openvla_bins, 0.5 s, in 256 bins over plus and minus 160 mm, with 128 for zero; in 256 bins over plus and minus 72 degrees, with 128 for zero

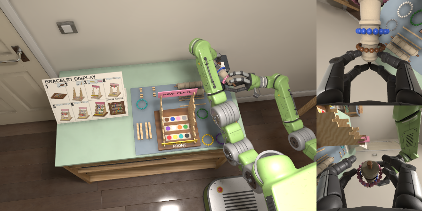R 363 -118 1345, -100 0 -1, 1 -43 -90, 60, tips 19 -38 147, 18 38 147, -18 41 147, -18 -40 146. L 280 -228 1385, 39 9 92, -70 67 23, 29, tips 19 23 145, 18 -23 146, -18 -7 140, -18 9 142. Base. Camera 1474, 1 -42 -91

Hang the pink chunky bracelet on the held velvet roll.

119 120 138 128 128 128 180 128 116 128 128 139 128 128 143 130 128 113 130 128 128 128 128 128 128 30 128 128 128 128 128 128 128 128 128 128 128 128 128 128 128
